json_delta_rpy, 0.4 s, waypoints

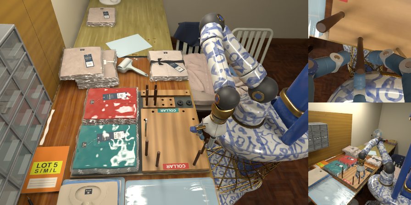R 305 141 142, 1 1 -100, -31 -95 -1, 30, tips 0 -23 146, 20 11 146, -20 11 147. Base. Camera 609 549 856, -12 -66 -74, -99 11 5

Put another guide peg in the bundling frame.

{"arm": {"position": {"x": 26.6, "y": -44.3, "z": 47.7}, "rotation": {"roll": -0.1, "pitch": 0.4, "yaw": -0.1}, "thumb": {"thumb_x": 0.0, "thumb_y": 0.3, "thumb_z": 0.0}, "index": {"index_x": -0.3, "index_y": -0.2, "index_z": 0.0}, "middle": {"middle_x": 0.1, "middle_y": -0.3, "middle_z": 0.1}}, "base": {"forward": 0.2, "left": 0.6, "turn_left": 0.0}}
